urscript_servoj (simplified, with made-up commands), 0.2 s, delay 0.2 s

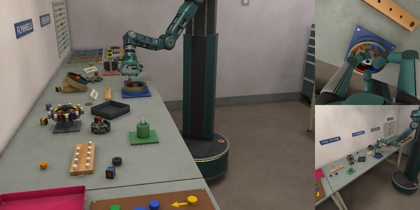R joints 34 34 74 35 -84 122, 556 -245 868, 6 -3 -100, -89 -45 -4, 9, tips 0 0 152, 17 10 113, -17 10 112. Torso joints 671. Base. Camera 2051 518 1321, -87 -35 -34, -36 93 -2
servoj([0.5919, 0.6015, 1.3001, 0.6037, -1.4629, 2.1330])
rq_move(239)
set_thumb([0.000, 0.000, 0.152])
set_index([0.017, 0.010, 0.113])
set_middle([-0.017, 0.010, 0.112])
set_torso([0.671])
set_base([0.000, 0.000, 0.0000])

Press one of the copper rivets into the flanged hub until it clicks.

servoj([0.5809, 0.5269, 1.4531, 0.5413, -1.5244, 2.3084])
set_thumb([0.000, 0.000, 0.153])
set_base([0.000, 0.000, -0.0003])
